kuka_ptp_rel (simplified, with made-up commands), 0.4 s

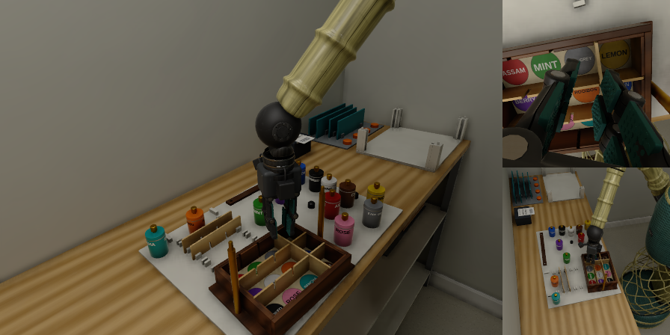R joints 144 -6 37 113 -29 -37 82, 588 109 975, 1 0 -100, -42 -91 -1, 26. Torso joints 624. Base. Camera 187 482 1390, 71 -54 -44, -63 -78 -6

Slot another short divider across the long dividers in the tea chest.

PTP_REL {A1 -1.73, A2 -2.73, A3 -2.70, A4 -6.51, A5 5.61, A6 -1.81, A7 9.46}
